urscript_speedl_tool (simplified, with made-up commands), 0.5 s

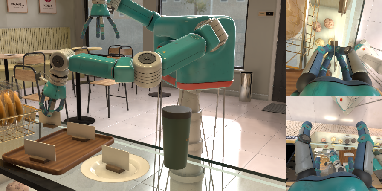R -176 66 1381, 0 100 0, 26 0 -97, 126, tips 0 -73 123, 72 0 123, 0 72 123, -72 0 123. L -338 330 1156, -33 93 17, -25 -26 93, 1, tips 0 7 123, 8 0 123, 0 -8 123, -7 0 123. Camera 1242, 0 22 97, 100 -1 0

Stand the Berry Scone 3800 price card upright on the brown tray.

right: speedl(in_tool([0.000, 0.000, 0.000, 0.00, 0.00, 0.00]), a=5)
right: rq_move(0)
right: set_thumb([0.000, 0.000, 0.000])
right: set_index([0.000, 0.000, 0.000])
right: set_middle([0.000, 0.000, 0.000])
right: set_ring([0.000, 0.000, 0.000])
left: speedl(in_tool([0.013, 0.003, -0.074, 0.00, 0.00, 0.00]), a=5)
left: rq_move(255)
left: set_thumb([0.000, 0.000, 0.000])
left: set_index([0.000, 0.000, 0.000])
left: set_middle([0.000, 0.000, 0.000])
left: set_ring([0.000, 0.000, 0.000])
